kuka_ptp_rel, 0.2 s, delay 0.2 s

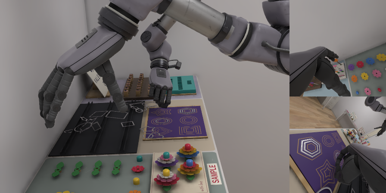R joints -42 44 88 105 -50 -139, 101 -410 24, 27 5 -96, 0 100 5, 0, tips 15 41 108, 21 51 109, 5 44 67, -12 41 60, -27 39 55. L joints -10 4 132 3 -85 3, 394 281 283, 0 0 -100, -100 0 0, 96, tips 15 12 123, 26 -105 124, 5 -106 125, -16 -106 122, -40 -102 103. Torso joints 742. Base. Camera 429 930 500, -19 -94 -30, -97 22 -7

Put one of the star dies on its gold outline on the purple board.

R: PTP_REL {A1 -0.30, A2 0.94, A3 2.26, A4 -1.54, A5 1.66, A6 6.45}
